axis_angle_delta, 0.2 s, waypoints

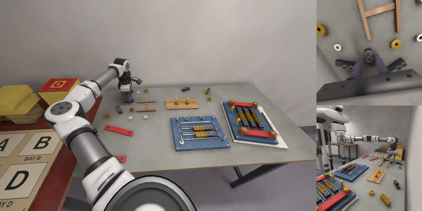R 855 87 37, 0 0 -100, -99 11 0, 35. Base. Camera 250 -12 553, 70 -11 -71, -15 -99 0

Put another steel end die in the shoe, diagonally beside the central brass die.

position: 0.0 0.0 -1.4; rotation: 0.30 -0.95 -0.01 0.1; gripper: 1.4
base: 0.0 0.0 0.0
